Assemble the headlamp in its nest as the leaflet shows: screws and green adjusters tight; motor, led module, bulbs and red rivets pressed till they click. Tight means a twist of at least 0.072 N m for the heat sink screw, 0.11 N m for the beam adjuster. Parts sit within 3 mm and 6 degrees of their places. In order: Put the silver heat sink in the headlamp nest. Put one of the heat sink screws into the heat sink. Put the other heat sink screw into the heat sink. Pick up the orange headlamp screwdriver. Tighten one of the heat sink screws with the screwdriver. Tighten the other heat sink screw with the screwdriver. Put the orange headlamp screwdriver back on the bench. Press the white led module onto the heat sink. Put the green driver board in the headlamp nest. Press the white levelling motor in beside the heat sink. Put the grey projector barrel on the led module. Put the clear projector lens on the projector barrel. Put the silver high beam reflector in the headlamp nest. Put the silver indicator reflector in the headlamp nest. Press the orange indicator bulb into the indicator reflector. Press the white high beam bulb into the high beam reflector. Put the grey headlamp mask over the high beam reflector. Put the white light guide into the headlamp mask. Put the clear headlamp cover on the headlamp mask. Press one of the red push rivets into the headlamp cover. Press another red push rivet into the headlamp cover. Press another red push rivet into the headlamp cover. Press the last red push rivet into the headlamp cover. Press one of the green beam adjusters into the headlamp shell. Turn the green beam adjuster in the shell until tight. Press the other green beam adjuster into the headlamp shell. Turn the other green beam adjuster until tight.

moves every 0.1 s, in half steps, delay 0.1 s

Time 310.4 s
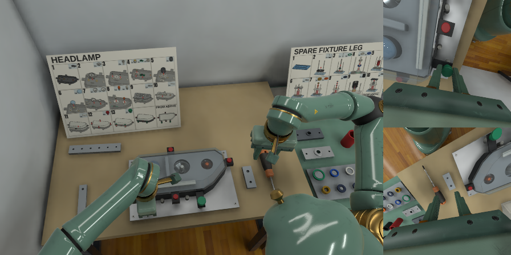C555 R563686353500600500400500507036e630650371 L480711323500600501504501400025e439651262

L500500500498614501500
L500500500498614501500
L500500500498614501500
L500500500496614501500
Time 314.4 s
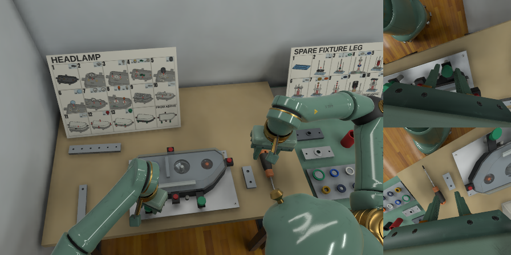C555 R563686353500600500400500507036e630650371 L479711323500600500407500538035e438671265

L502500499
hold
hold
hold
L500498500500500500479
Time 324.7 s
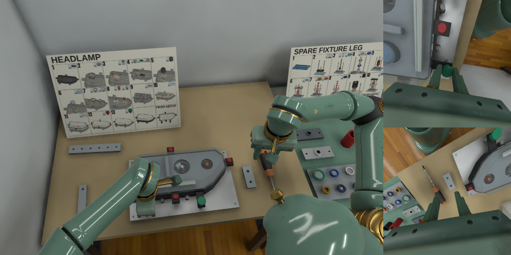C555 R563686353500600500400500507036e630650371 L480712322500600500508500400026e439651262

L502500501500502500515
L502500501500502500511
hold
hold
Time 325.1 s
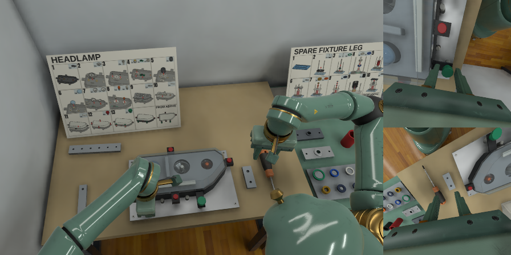C555 R563686353500600500400500507036e630650371 L480712323500600500507500400036e440651263

L501490498
L501474498
L499452496
L495434490
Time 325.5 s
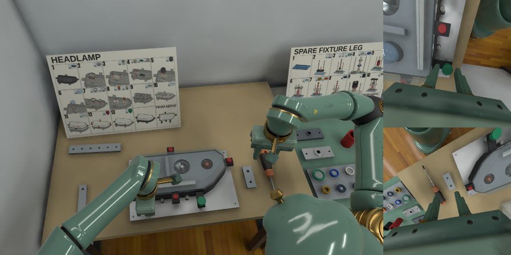C555 R563686353500600500400500507036e630650371 L480707322500600500507500400036e440648262

L487426480
L478426468
L475432465
L478446468501500498500
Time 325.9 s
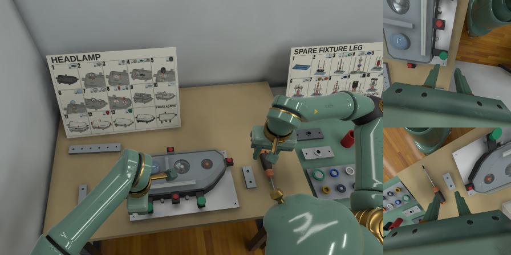C555 R563686353500600500400500507036e630650371 L476693318500600500507500400036e440643256

L485462475
L489480482
L493492489
hold
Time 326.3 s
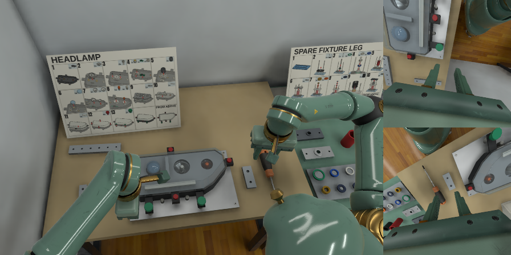C555 R563686353500600500400500507036e630650371 L473686313501600501507501400036e439640249

L499500498
hold
L501498498
hold
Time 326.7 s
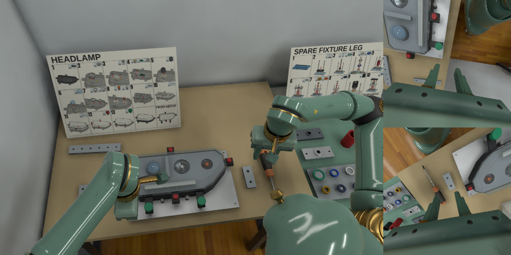C555 R563686353500600500400500507036e630650371 L472686313500600500507500400036e439640248

hold
hold
hold
hold
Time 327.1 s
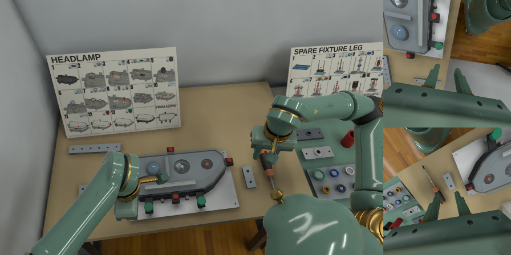C555 R563686353500600500400500507036e630650371 L472686313500600500507500400036e439640248

done
